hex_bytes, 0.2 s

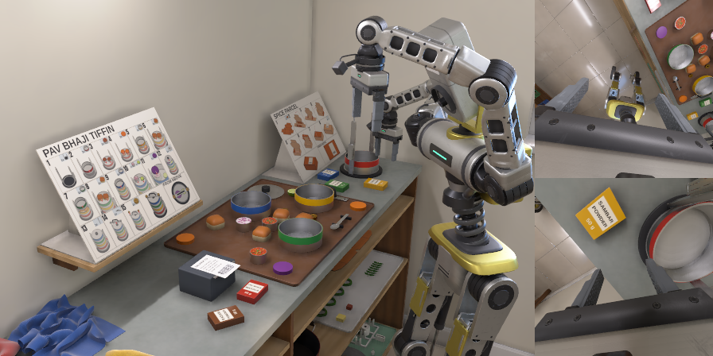R 466 825 2216, 0 100 0, -66 0 75, 71. L 236 421 1381, 0 100 0, -25 0 97, 110. Base. Camera 928, 0 38 92, 100 0 0

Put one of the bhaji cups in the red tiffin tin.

9DD74A80D7F481B7FD51C800800800800800800000800800800
